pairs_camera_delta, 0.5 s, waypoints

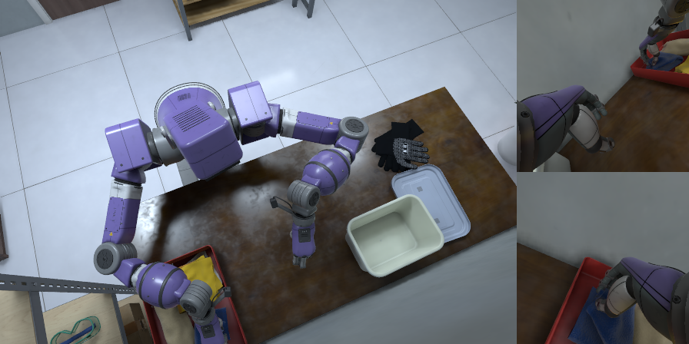R -116 502 1050, 8 36 93, 20 91 -37, 9, tips 16 37 122, 23 61 124, 6 61 124, -10 43 55. L 118 243 1037, 1 45 89, -8 -89 45, 44, tips 15 -17 124, 24 -76 125, 7 -76 125, -10 -40 66. Base. Camera 1200, 0 -35 -94

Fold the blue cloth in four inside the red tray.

R: position x=-2 y=-6 z=-10 grip=-9 thumb thumb_x=+1 thumb_y=+6 thumb_z=-2 index index_x=+0 index_y=-4 index_z=-1 middle middle_x=+0 middle_y=-4 middle_z=-1 ring ring_x=+0 ring_y=-1 ring_z=+1 | L: grip=+1 thumb thumb_x=+0 thumb_y=+0 thumb_z=+0 index index_x=+0 index_y=+0 index_z=+0 middle middle_x=+0 middle_y=+0 middle_z=+0 ring ring_x=+0 ring_y=+0 ring_z=+0 | base forward=+0 left=+0 turn_left=+0.0
